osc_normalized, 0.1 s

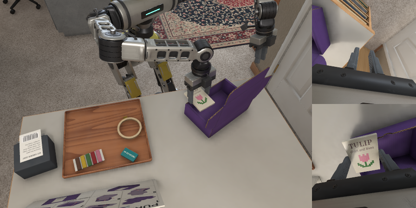R 496 -58 113, 13 -1 -99, 7 100 0, 72. L 515 284 132, 26 0 -96, 1 100 0, 26. Base. Camera 858 -523 822, -49 35 -80, 59 80 -2

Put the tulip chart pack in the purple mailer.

[0.060, 0.142, 0.012, 0.000, -0.001, 0.020, -0.14, 0.000, 0.000, 0.000, 0.000, 0.000, 0.000, 0.53, 0.000, 0.000, 0.000]
